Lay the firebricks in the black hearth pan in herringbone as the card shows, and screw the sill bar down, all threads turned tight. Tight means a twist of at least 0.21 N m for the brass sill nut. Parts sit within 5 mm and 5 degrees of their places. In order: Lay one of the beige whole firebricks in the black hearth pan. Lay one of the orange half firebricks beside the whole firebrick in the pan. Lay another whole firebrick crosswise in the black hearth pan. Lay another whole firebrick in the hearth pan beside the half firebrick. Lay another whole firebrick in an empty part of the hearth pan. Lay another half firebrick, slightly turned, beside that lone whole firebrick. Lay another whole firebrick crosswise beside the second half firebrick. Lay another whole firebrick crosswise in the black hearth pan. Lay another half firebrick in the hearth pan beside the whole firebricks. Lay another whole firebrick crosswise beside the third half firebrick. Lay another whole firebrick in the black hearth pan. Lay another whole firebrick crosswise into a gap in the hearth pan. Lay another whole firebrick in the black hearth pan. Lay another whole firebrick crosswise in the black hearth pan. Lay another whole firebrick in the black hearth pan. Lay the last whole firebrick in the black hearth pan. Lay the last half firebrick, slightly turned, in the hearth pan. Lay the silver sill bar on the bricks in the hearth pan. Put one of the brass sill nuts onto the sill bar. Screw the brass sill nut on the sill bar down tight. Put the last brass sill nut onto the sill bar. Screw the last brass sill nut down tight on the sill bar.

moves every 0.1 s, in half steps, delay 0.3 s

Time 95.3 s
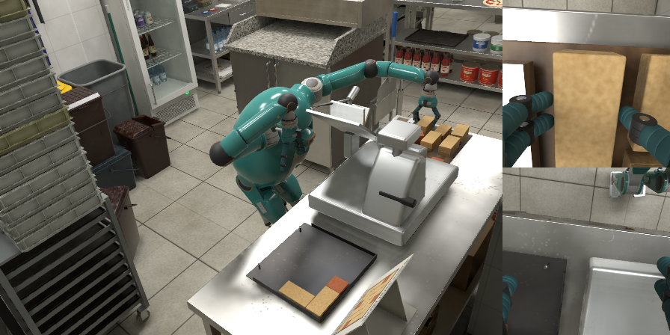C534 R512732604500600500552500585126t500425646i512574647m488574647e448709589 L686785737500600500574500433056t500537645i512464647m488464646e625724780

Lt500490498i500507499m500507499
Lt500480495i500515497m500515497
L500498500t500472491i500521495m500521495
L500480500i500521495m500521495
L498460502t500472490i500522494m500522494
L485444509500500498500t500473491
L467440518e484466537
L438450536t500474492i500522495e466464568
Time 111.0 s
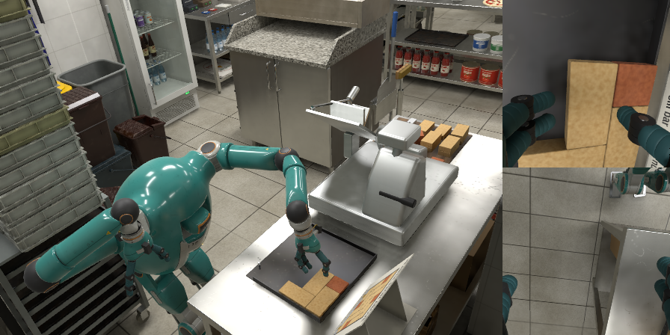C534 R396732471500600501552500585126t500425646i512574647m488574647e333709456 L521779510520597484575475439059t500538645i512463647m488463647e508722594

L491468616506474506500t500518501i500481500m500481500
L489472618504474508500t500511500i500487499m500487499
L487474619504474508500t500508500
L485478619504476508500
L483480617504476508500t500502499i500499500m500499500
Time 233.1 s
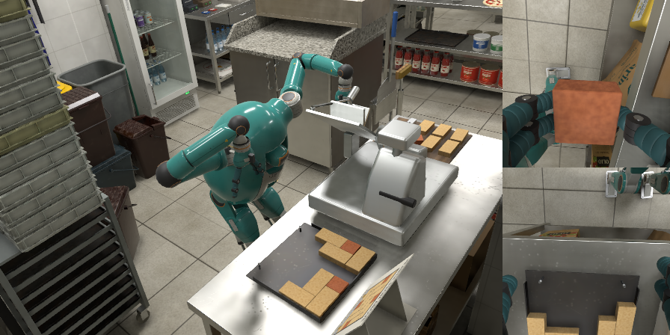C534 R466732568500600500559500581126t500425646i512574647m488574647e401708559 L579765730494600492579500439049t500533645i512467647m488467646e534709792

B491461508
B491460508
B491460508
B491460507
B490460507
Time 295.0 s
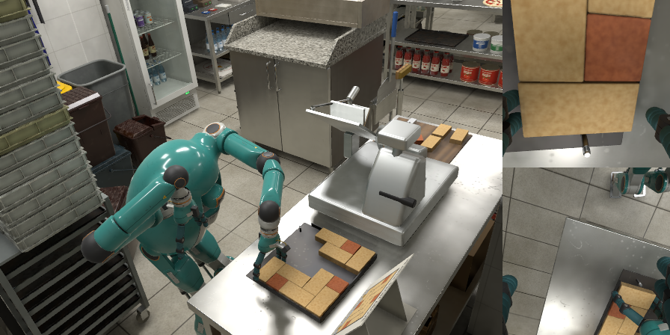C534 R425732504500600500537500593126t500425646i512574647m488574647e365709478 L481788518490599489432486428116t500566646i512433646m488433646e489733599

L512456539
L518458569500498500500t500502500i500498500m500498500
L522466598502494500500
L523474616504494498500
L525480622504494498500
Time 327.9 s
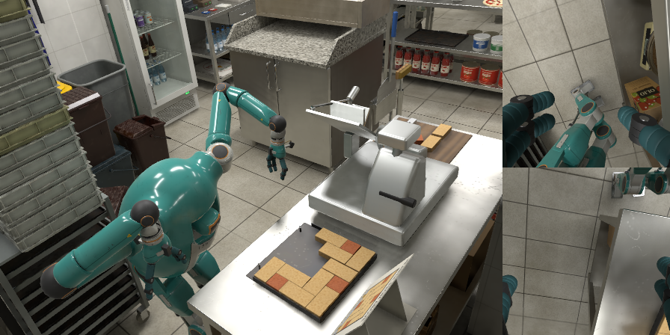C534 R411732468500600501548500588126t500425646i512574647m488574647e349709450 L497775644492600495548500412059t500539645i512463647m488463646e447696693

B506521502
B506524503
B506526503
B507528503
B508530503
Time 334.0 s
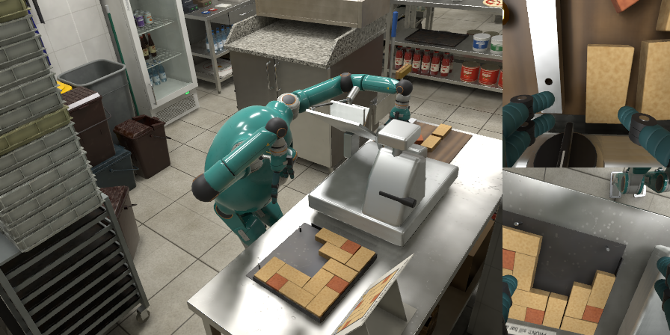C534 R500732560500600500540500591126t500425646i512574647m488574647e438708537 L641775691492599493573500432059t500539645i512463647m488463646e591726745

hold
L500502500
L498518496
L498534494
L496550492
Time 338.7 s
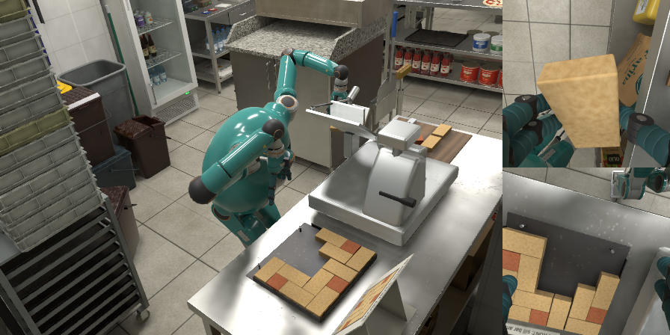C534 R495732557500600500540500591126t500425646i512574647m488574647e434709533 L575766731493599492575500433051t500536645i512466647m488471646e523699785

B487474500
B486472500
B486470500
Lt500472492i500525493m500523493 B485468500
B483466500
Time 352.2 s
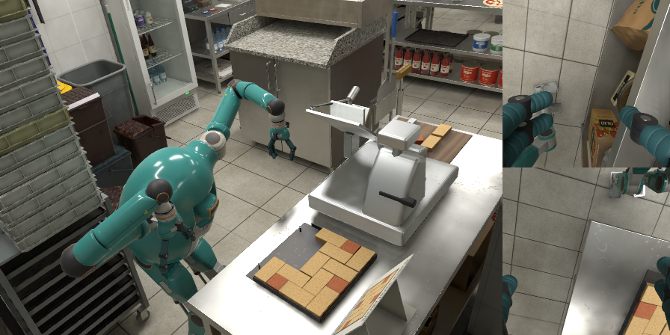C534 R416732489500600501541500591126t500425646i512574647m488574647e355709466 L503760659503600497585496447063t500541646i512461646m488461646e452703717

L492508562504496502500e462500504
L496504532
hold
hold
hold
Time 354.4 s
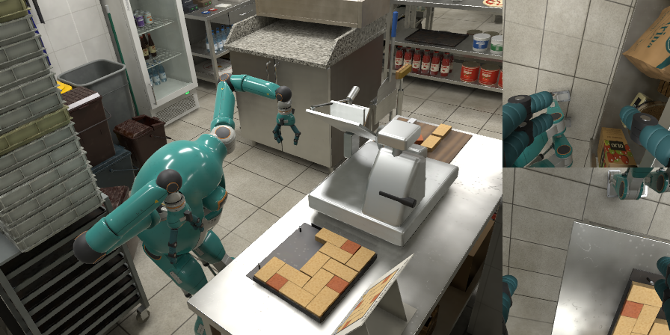C534 R422732502500600501544500590126t500425646i512574647m488574647e361709482 L513763690501600500585500447063t500541646i512461646m488461646e452701732

B507530491
B507531490
B507533490
B508535490
B508536489
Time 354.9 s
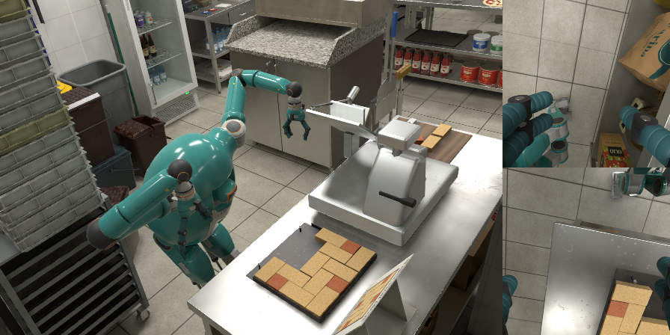C534 R429732514500600500547500588126t500425646i512574647m488574647e367709497 L526763699501600500583500444063t500541646i512461646m488461646e466701743

B508536489
B509537489
L500500500 B509537489
B509538488
B509539488
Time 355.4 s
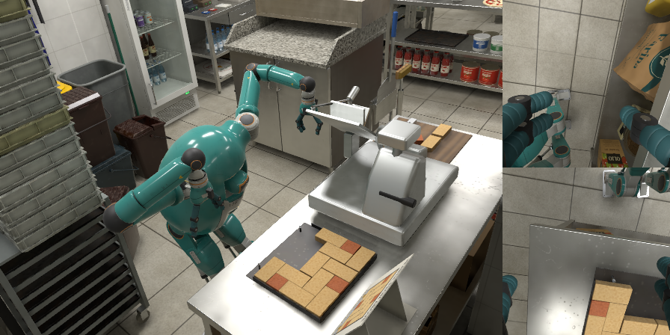C534 R437732529500600500550500586126t500425646i512574647m488574647e375709514 L542763710500600500581500441063t500541646i512461646m488461646e484701756

B509540488
B509540488
B509539488
B509539488
B509540488
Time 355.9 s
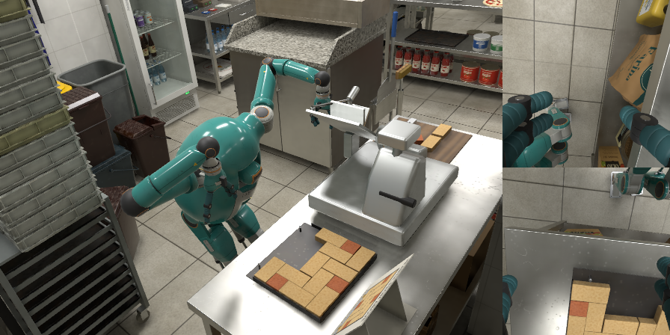C534 R448732544500600501554500584126t500425646i512574647m488574647e385709532 L561763720501600500578500437063t500541646i512461646m488461646e505701769

B509540488
B509539488
B508538488
B508537489
B508537489
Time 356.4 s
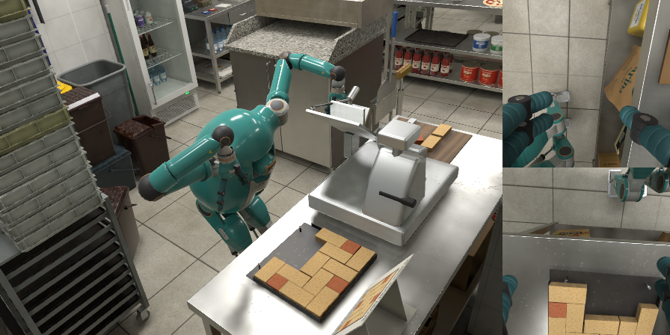C534 R459732560500600500558500581126t500425646i512574647m488574647e395709551 L580763730500600500575500434063t500541646i512461646m488461646e526701782

B508536489
B508535489
B508534490
B508533490
B507531491
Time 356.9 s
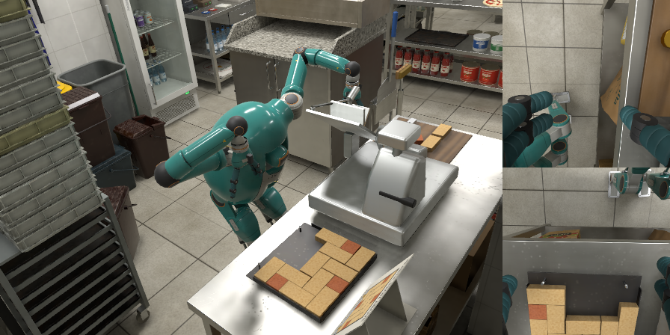C534 R469732574500600500562500579126t500425646i512574647m488574647e405709567 L598763739500600500572500430063t500541646i512461646m488461646e546701792

B507530491
B506529491
B506527492
B506525493
B505523493
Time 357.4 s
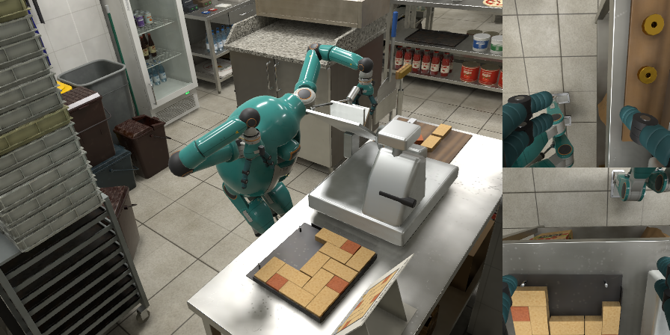C534 R479732585500600501564500577126t500425646i512574647m488574647e415709581 L614763745501600500569500428063t500541646i512461646m488461646e564701800

B505521493
B504520494
B504518495
B504516495
B503514496
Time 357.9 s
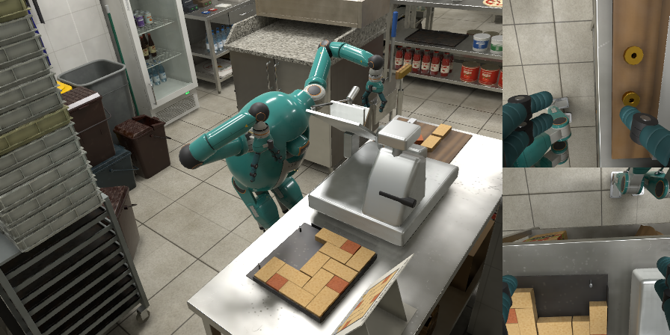C534 R487732593500600500566500575126t500425646i512574647m488574647e422709590 L626763750501600500567500426063t500541646i512461646m488461646e577701806

B502511497
B502509497
B502507497
B501505498
hold
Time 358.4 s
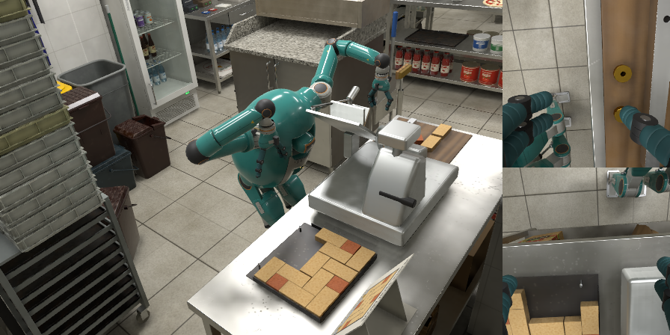C534 R492732598500600500568500574126t500425646i512574647m488574647e426709596 L633763752500600500566500425063t500541646i512461646m488461646e585701809

hold
hold
hold
hold
hold
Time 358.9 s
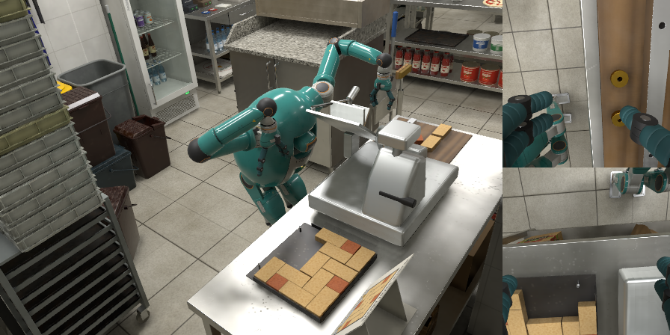C534 R492732599500600500568500573126t500425646i512574647m488574647e427709597 L634763753501600500566500425063t500541646i512461646m488461646e586701810

hold
hold
L519502491
L539506480
L568512466
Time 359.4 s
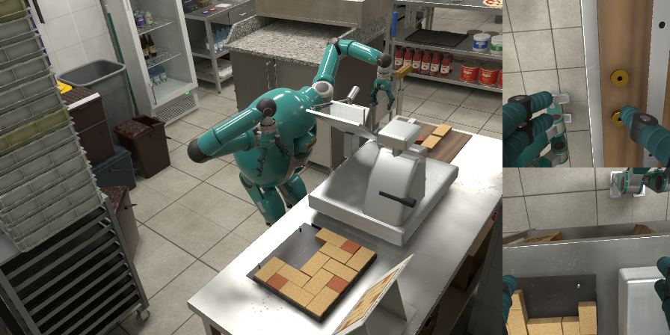C534 R492732599500600501568500573126t500425646i512574647m488574647e427709597 L634763753501600500566500425063t500541646i512461646m488461646e586701810

L591516457500498500500
L603518454500494500500
L609518454500494500500
L611518455500494500500
L611518455500494498500
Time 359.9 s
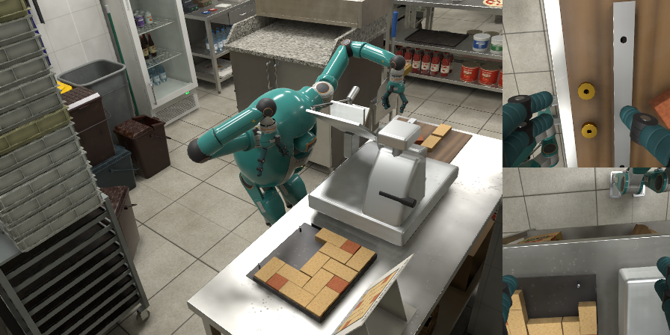C534 R493732599500600501568500573126t500425646i512574647m488574647e427709597 L654766743500600500567500426063t500541646i512461646m488461646e605704800

L611518455500494498500
L611520457500494498500e569542412
L609520458500494498500e560534403
L601516460500494498500e552534397
L576514471
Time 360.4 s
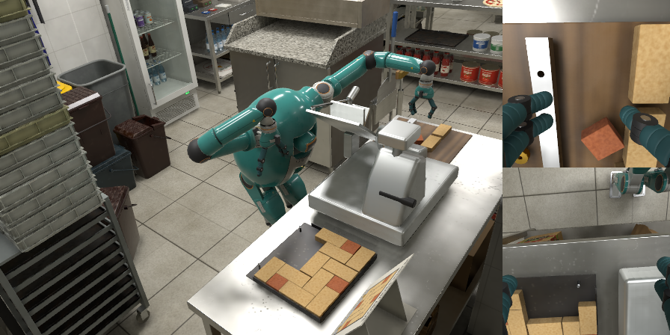C534 R493732599500600500568500573126t500425646i512574647m488574647e427709597 L685772731499600500571501430063t500541646i512461646m488461646e628716779

L551510481500498498500
L527502492
hold
hold
hold
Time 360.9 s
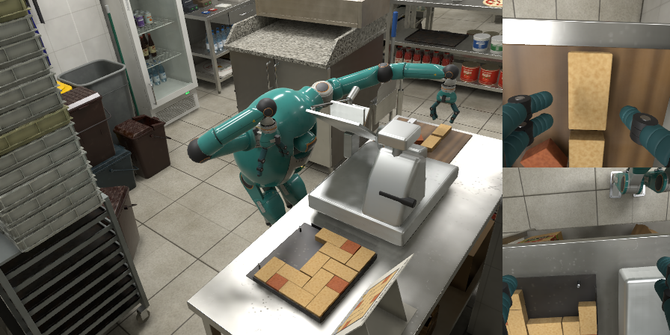C534 R493732599500600501568500573126t500425646i512574647m488574647e427708597 L703775724499600500573500432063t500541646i512461646m488461646e637722758

L498518498500498498500
L496536496
L496550496500498500500
L496556496500498500500
L496552496
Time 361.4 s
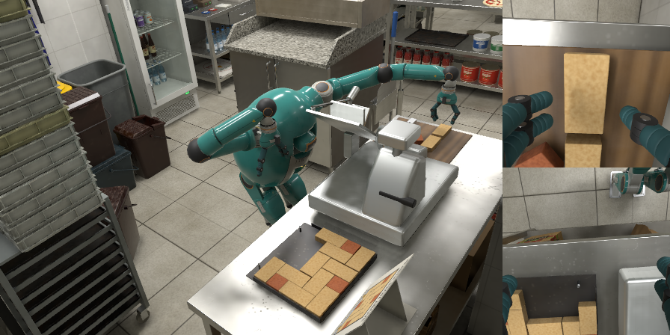C534 R492732599500600501568500573126t500425646i512574647m488574647e427708597 L703779724500600500574500433063t500541646i512461646m488461646e637723759

L500540498
L500522500
L500510500t500496499i500504500m500504500
L500504500t500495499i500505500m500505500
L500504500t500495500i500505500m500505500
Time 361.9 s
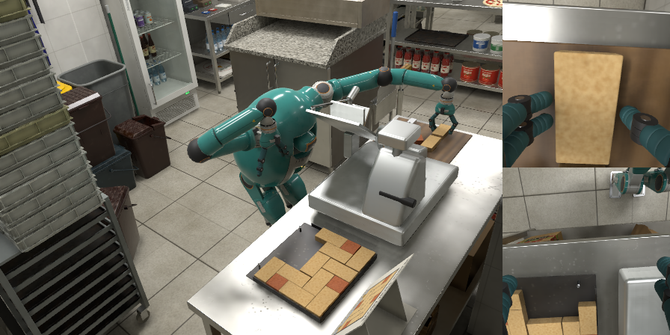C534 R493732599500600501568500573126t500425646i512574647m488574647e427708597 L702791723500600500575500433063t500541646i512461646m488461646e637728760

Lt500495500i500505500m500505500
Lt500495500i500505500m500501500
Lt500499500i500499500
Lt500490498i500507499m500508499
Lt500480495i500515497m500516497
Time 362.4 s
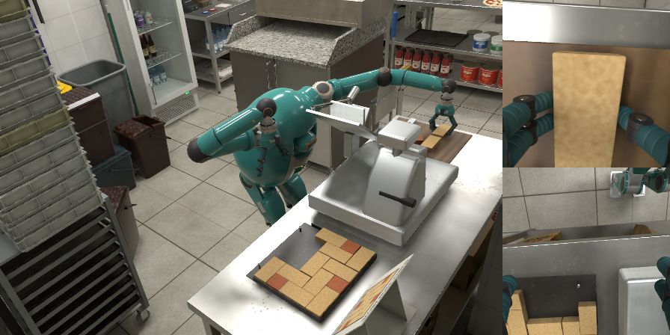C534 R492732599500600501568500573126t500425646i512574647m488574647e427708597 L702791723500600500575500433051t500534645i512465647m488466647e637728760

L500496500t500472491i500523495m500523495
L500480500
L498458502t500472491i500523494m500523494
L485442509500508500500t500473491i500522494m500522494
L467434520500518500500
L440440536500534500500t500474492i500521495m500521495
L417448551500546500500
L404456560500550500500
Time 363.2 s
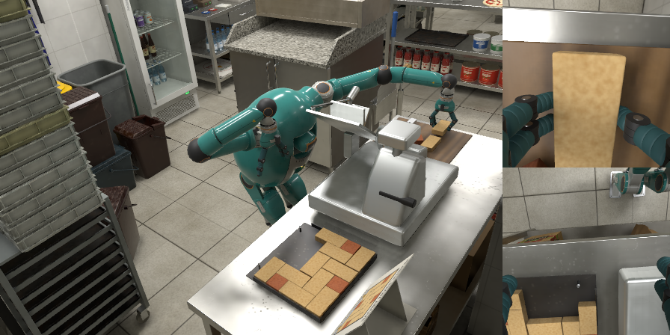C534 R493732599500600501568500573126t500425646i512574647m488574647e427708597 L700782724500600500571500430049t500533645i512467646m488467647e635723765

L400460562500552500500
L400466562500552502500
L402468560500552502500t500475492i500520495m500520495e415456575
L404472560500550502500e412464567
L410478557500544502500e414470557
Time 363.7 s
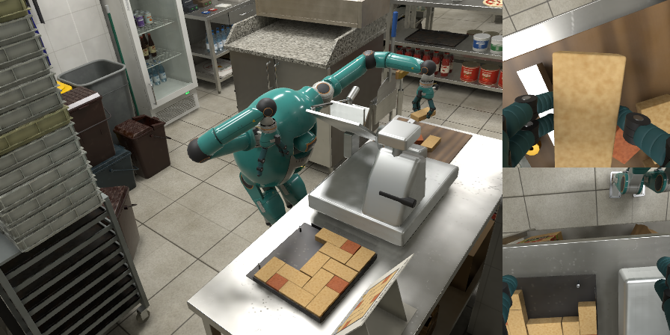C534 R493732599500600501568500573126t500425646i512574647m488574647e427708597 L676769739501600500535500406049t500533645i512467646m488467647e617709791

L429484546500534502500e429480542
L452490529500522502500
L477496515500512502500
hold
hold
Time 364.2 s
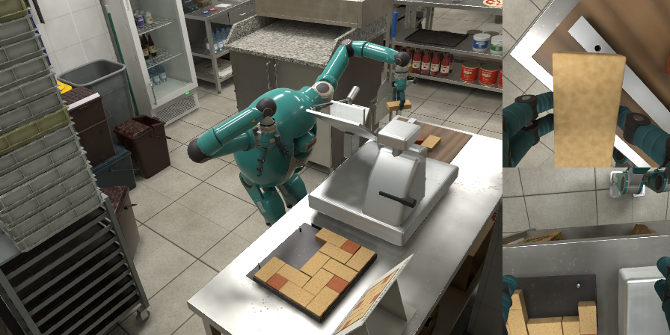C534 R492732599500600501568500573126t500425646i512574647m488574647e427709597 L653764754501600500496500400049t500533645i512467646m488467646e597702805

hold
hold
B500499500
B499496501
B498494502
B497492503
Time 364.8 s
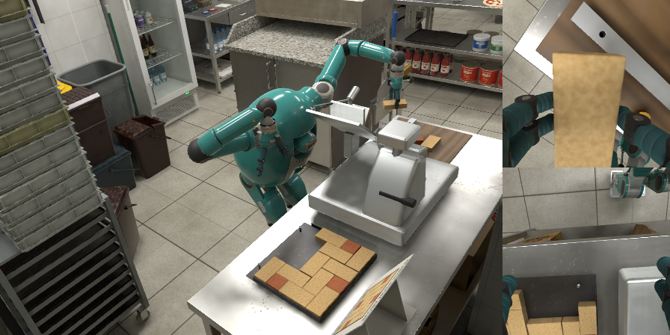C534 R493732599500600501568500573126t500425646i512574647m488574647e427709596 L651764755500600500493500400049t500533645i512467646m488467647e596702805

B497489504
B496486504
B496484505
B495482506
B494480506
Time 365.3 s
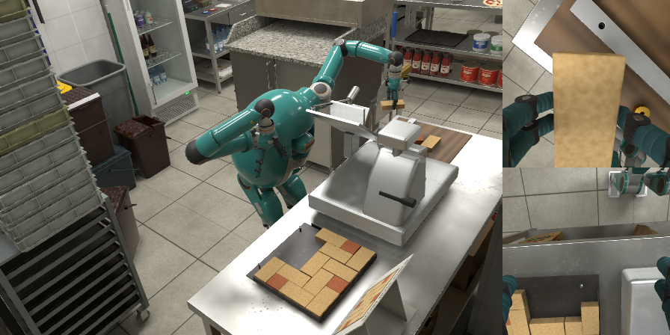C534 R490732597500600500567500574126t500425646i512574647m488574647e424709593 L647764754500600500494500400049t500533645i512467646m488467646e590702803

B494478507
B494476508
B493474508
B492473509
B492471509
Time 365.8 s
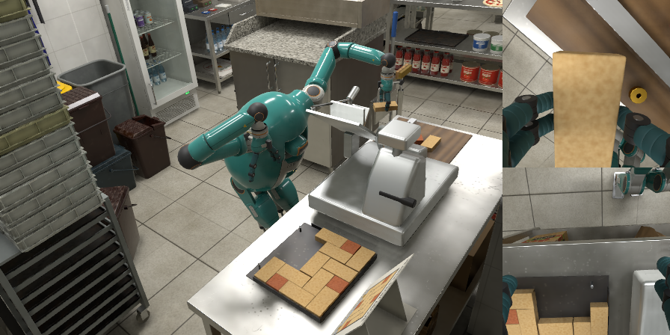C534 R483732590500600500565500576126t500425646i512574647m488574647e417709584 L636764751500600500496500400049t500533645i512467646m488467646e577702799

B491469510
B491467510
B491466511
B490465511
B490463512
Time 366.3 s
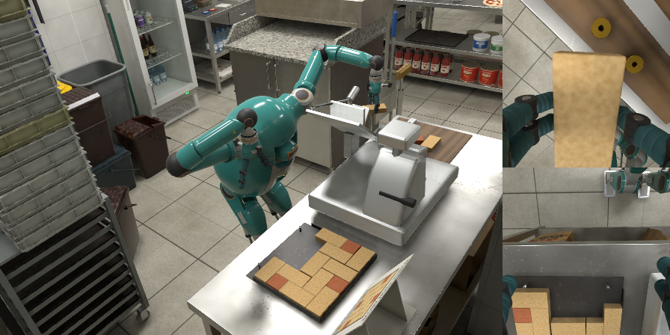C534 R473732581500600500563500578126t500425646i512574647m488574647e407709572 L621764747500600500500500400049t500533645i512467646m488467647e560702792

B490462512
B490462512
B489462512
B489461513
B489461513
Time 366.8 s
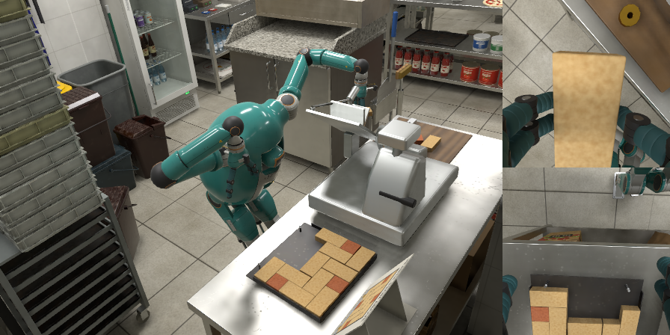C534 R461732568500600500559500581126t500425646i512574647m488574647e396709556 L601764741500600500504500400049t500533645i512467646m488467646e538702783

B489460513
B489460512
B489461512
B489461513
B490461513
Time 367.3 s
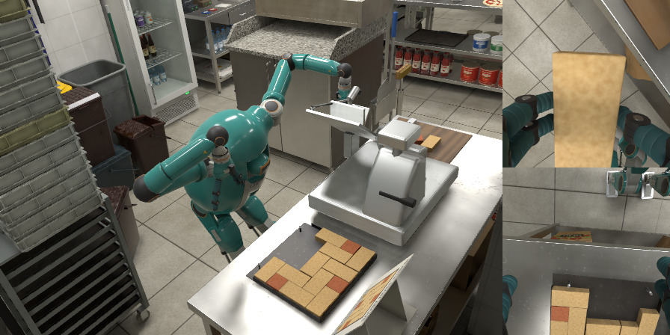C534 R449732554500600500555500583126t500425646i512574647m488574647e384709539 L580764733500600500509500400049t500533645i512467646m488467646e515702773

B490462512
B490463512
B490463512
B490464511
B490466511
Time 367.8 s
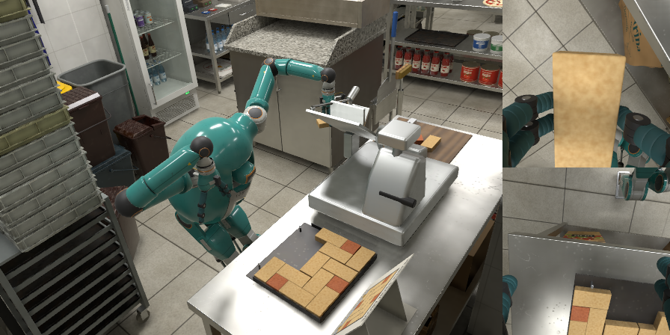C534 R438732539500600501551500586126t500425646i512574647m488574647e374709522 L561763725500600500514500401049t500533645i512467646m488467646e494702761

B491467510
B491468510
B492470510
B492472509
B493474508
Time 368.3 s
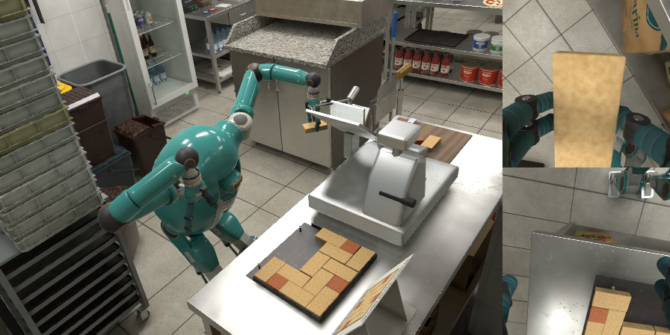C534 R429732526500600500547500588126t500425646i512574647m488574647e365709506 L543764716500600500518500402049t500533645i512467646m488467646e475702750

B493476508
B494477507
L500498500 B494479506
B495482506
B495484506
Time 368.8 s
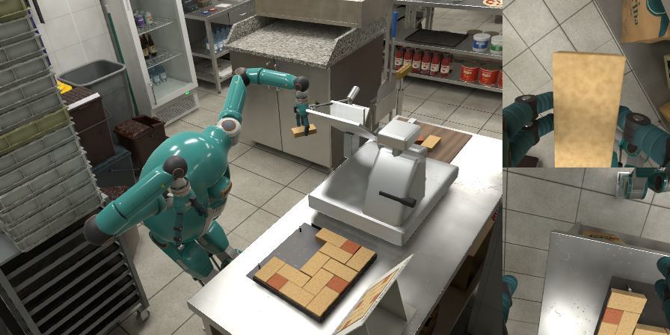C534 R422732515500600500544500590126t500425646i512574647m488574647e359709493 L530764710500600500521500402049t500533645i512467646m488467646e461702741

B496486505
B497489503
B498491502
B498493502
B499496502
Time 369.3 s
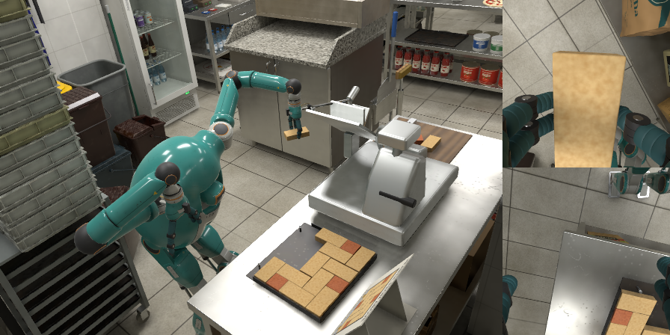C534 R418732509500600500543500591126t500425646i512574647m488574647e356709486 L522763705500600500523500403049t500533645i512467646m488467646e453702736

hold
hold
hold
hold
hold
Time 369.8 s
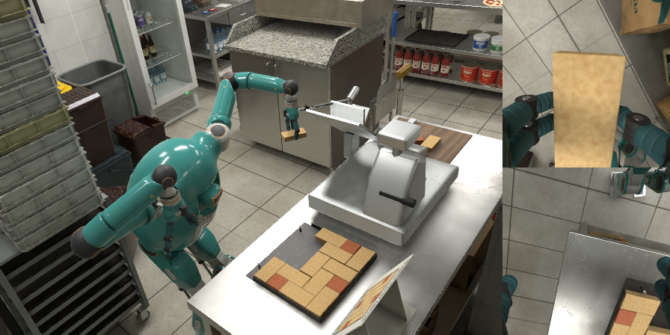C534 R417732507500600500542500591126t500425646i512574647m488574647e355709484 L520763704500600500524500403049t500533645i512467646m488467646e452702735

L489496481500504500500
L476492459500510500500
L464488432500516500500
L453488409500520500500
L452490393500524500500
